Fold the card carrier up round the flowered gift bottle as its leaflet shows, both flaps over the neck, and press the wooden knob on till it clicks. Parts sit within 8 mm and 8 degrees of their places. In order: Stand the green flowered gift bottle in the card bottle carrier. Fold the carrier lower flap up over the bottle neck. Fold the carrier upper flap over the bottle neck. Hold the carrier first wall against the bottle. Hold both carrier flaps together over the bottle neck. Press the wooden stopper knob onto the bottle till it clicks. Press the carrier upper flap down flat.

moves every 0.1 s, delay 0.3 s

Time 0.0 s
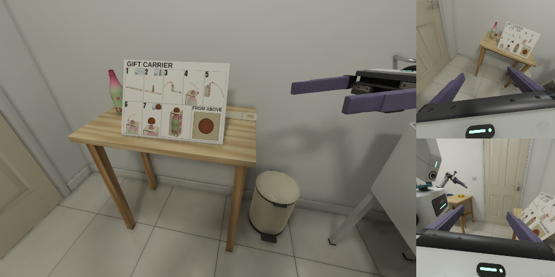C535 R544527325401507488490517598128e624566274 L363525240508553585592464514128e394544147 E482535

hold
R500499500 L500498500
R500494500e500494500 L500494500e500494500
R500489500e500488500 L500489500e500488500
R500484500e500483500 L500484500e501483500
R500479500e500480500 L500479500e500480500
R500475500e501476501 L500475500e498477501
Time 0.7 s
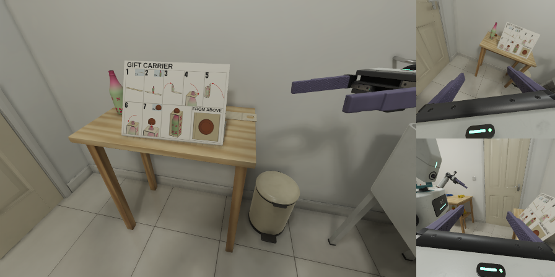C535 R544527325401507488490517598128e624566274 L362524240508553585592464514128e394544147 E482535

R500476500e501477501 L500476500e498478502
R500479500e500479501 L500479500e499480501
R500480500e500480500 L500480500e500480500
R500481500e500482500 L500481500e501481499
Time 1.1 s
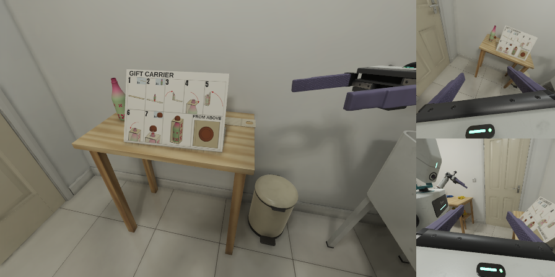C535 R544526325401507488490517598128e624565274 L362524240508553585592464514128e393543147 E482535

R500482500e500483500 L500482500e501482500
R500483500e500483500 L500483500e500483500
R500482500e500483500 L500483500e500483500
R500484500e499484500 L500484500e501484500
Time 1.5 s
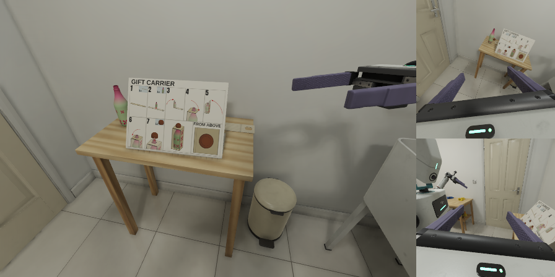C535 R544525325401507488490517598128e624566274 L363523240508553584592464514128e393544147 E482535

R500481500e500481500 L500481500e500481500
R500481500e500481500 L500480500e500481500
R500481500e500481500 L500481500e500481500
R500481500e500481500 L500482500e500481500
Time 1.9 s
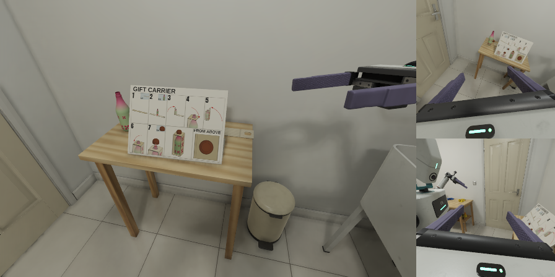C535 R544525325401507488490517598128e624566274 L363523240508553585592464514128e393544147 E482535

R500482500e500482499 L500482500e500482500
R500482500e500482499 L500482500e500481500
R500481500e500481500 L500481500e500481500
R500481500e500481500 L500481500e500481500
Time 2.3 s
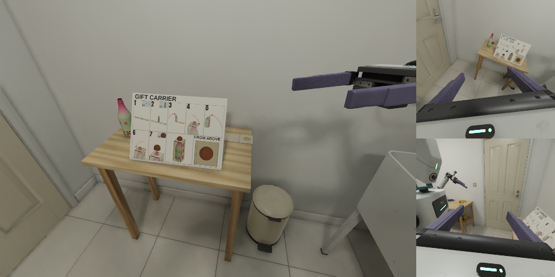C535 R544525325401507488490517598128e624565274 L363523240508553585592464514128e393543147 E482535

R500483500e499483499 L500483500e501482499
R500487500e499486498 L500487500e503484498
R500493500e499491499 L500493500e503490498
hold
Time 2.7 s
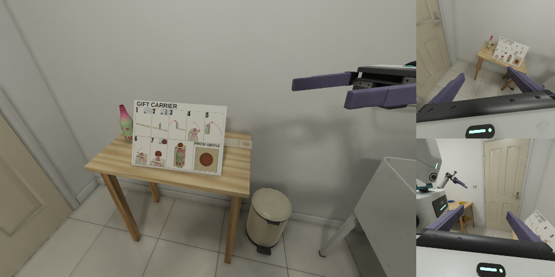C535 R544525325401507488490517598128e624566274 L363523240508553585592464514128e393544147 E482535

hold
hold
hold
L500499500
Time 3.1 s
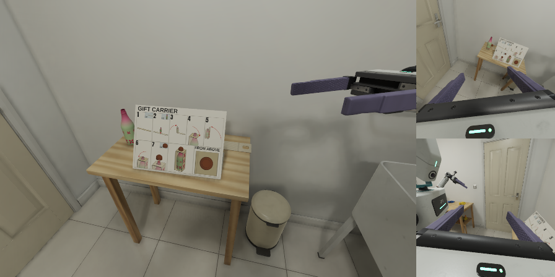C535 R544528325401507488490517598128e624567274 L363525240508553585592464514128e394544146 E482535

B501500502
B505500509
B512500520
B520501532
L499500501 B527501543
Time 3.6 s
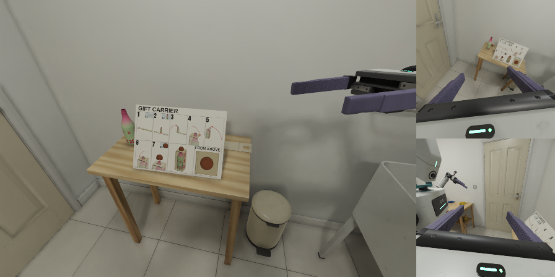C534 R544527325401507488490517598128e624566273 L363525240508553585592464514128e394544147 E482535

R498500501 B532501553
B537502561
L500500499 B541503568
R498500501 L499501500 B544503572
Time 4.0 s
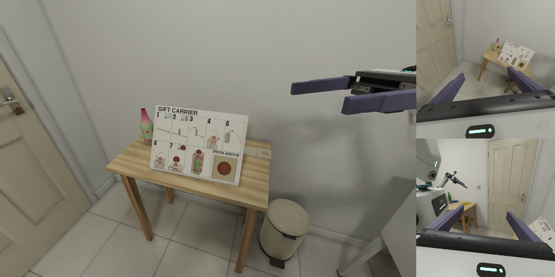C534 R544527325401507488490517598128e625566269 L362525239508553585592464514128e393544147 E482535

B545503575
L500500500 B545503576
B545503575
R500499500500500500500 B543503571
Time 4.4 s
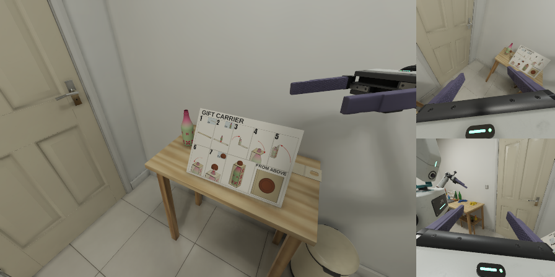C535 R544527325401507488490517598128e624566274 L362525239508553585592464514128e394544146 E482535

B540503566
B536502560
B531502551
R501500499 B525501541
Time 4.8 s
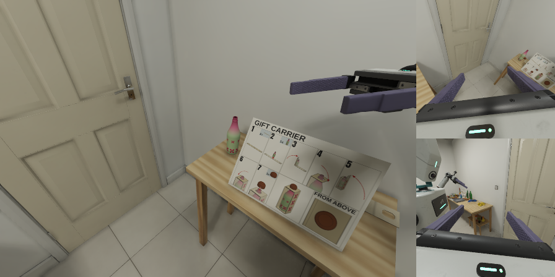C535 R544527326401507488489517598128e626566268 L363525239508553585592464514128e393544147 E482535

L500500500 B518501531
B511500520
hold
R502499499 L501499500 B502500497
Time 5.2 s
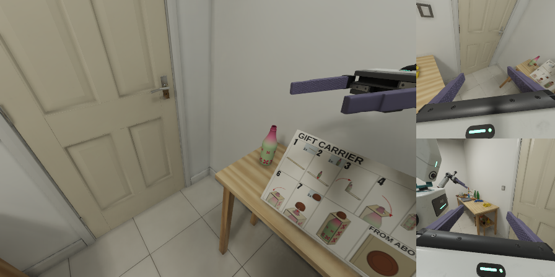C535 R544527325401507488489517598128e624566274 L363525239508553585592464514128e394544146 E482535

B503500489
B506500483
R499501501 L500501502 B509500476
R500501500 B512499469
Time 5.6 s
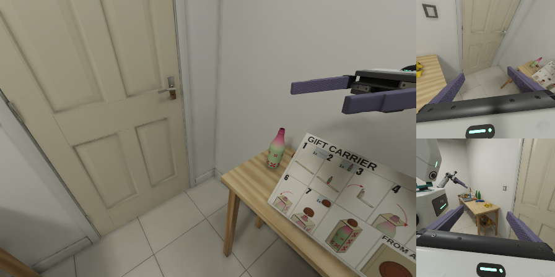C534 R544527325401507488489517598128e624566274 L362525239508553585592464514128e394544147 E482535

L500500501 B514499463
B517499457
R501500500 L500500501 B519500451
B520499445
